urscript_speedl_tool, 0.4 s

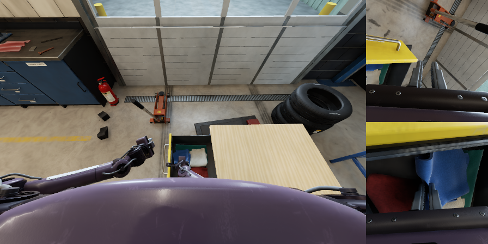R -6 944 224, -1 95 31, -1 -31 95, 7. L -194 705 299, 6 74 67, -37 -61 71, 15. Base. Head 0 58. Camera 1618, 0 85 53, 100 0 0

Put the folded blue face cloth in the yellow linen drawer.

speedl(in_tool([0.001, 0.000, 0.000, 0.00, 0.00, 0.00]), a=5) # right
rq_move(203) # right
speedl(in_tool([0.000, 0.000, 0.000, 0.00, 0.00, 0.00]), a=5) # left
rq_move(220) # left
set_base([0.000, 0.000, 0.000])
set_head([0.00, 0.00])
